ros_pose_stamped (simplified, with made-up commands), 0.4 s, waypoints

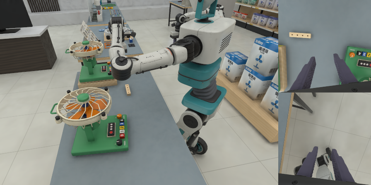R 352 -285 211, 0 0 -100, -55 -83 0, 38. L 398 325 290, 2 -2 -100, -89 46 -2, 50. Base. Camera -270 945 756, 53 -61 -59, -77 -64 -2
right_pose: {position: {x: 0.3525, y: -0.2847, z: 0.2110}, orientation: {x: 0.957, y: -0.289, z: -0.001, w: 0.000}}
right_gripper: {position: 0.0379}
left_pose: {position: {x: 0.3985, y: 0.3249, z: 0.2905}, orientation: {x: -0.519, y: 0.855, z: -0.012, w: 0.002}}
left_gripper: {position: 0.0504}
base: {forward: 0.0000, left: 0.0000, turn_left: 0.000}

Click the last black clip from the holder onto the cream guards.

right_pose: {position: {x: 0.3524, y: -0.2844, z: 0.2113}, orientation: {x: 0.958, y: -0.288, z: -0.003, w: 0.000}}
left_pose: {position: {x: 0.4036, y: 0.3031, z: 0.2825}, orientation: {x: -0.492, y: 0.870, z: 0.000, w: -0.002}}
